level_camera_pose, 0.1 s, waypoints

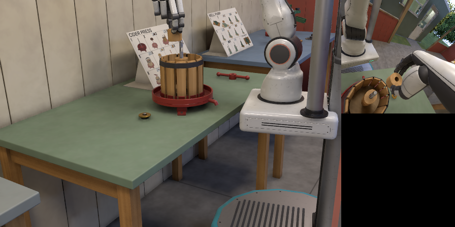R 7 211 1534, 7 100 -6, 27 -7 -96, 46, tips 21 31 177, 33 98 178, 9 99 178, -15 61 79, -31 59 72. Base. Camera 1302, -1 34 94, 100 3 0
R502553634507600494527493404046t500500500i500500500m500500500r500500500l500500500 B500500500

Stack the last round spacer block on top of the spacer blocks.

R508551648501600499524499403032t501513498i499495498m500493498l501499501 B500499500
